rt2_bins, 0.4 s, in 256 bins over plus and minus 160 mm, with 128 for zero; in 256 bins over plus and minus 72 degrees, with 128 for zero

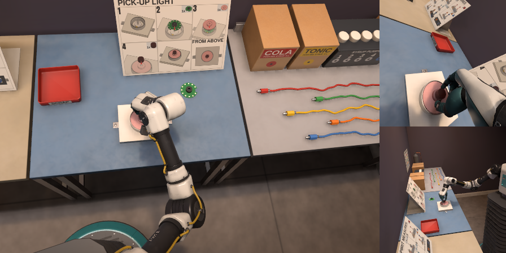R 502 -370 74, -1 0 -100, 83 56 -1, 20, tips 15 23 124, 15 72 126, 6 43 67, -10 41 60, -21 40 55. Base. Camera 82 -281 1075, 31 -22 -92, -32 -94 12

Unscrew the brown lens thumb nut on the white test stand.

0 128 128 128 128 128 49 204 128 128 128 128 127 127 128 129 130 128 128 130 128 128 129 128 128 128
